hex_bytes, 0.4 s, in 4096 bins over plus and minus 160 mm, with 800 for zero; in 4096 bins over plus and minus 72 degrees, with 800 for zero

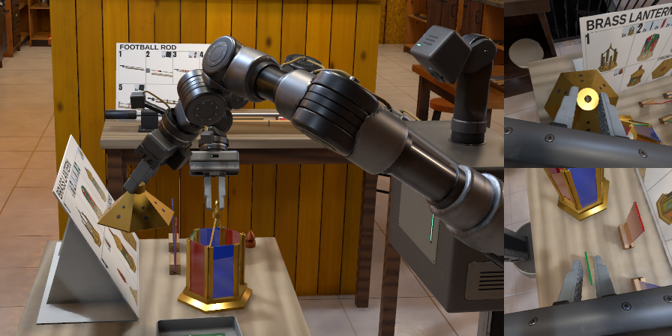R -67 609 1776, 6 84 -54, -99 0 -11, 17. L -193 447 1416, -56 80 23, 37 0 93, 29. Camera 1559, 1 28 96, 100 -3 0

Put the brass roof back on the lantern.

79F80A8968038007FBDD78007FF800800800800FF4
